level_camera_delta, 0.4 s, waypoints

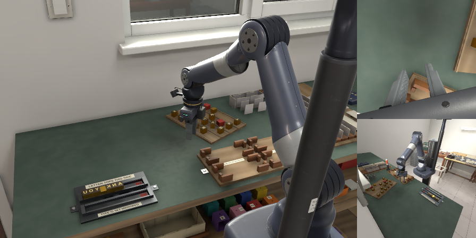R 55 647 1009, 0 100 0, 43 0 90, 31. Base. Camera 728, 1 50 86, 100 -1 0

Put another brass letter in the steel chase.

R584500580500533499500 B500500500
